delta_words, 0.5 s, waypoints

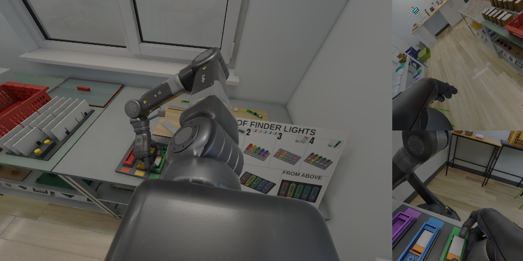R -133 554 333, 40 91 -8, -20 0 -98, 22, tips 16 21 107, 17 71 108, 6 44 65, -10 42 58, -22 41 52. L -522 78 -143, 0 100 0, 99 0 -15, 96, tips 15 12 123, 21 -106 124, 4 -106 125, -13 -107 122, -28 -104 102. Base. Head -81 47. Camera 602, 3 74 68, 100 -4 0

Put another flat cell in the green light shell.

R right 2 down 7 cw 1 close 3t500501499i500497499m500500503r500500501l501499502 L right 0 B500500500
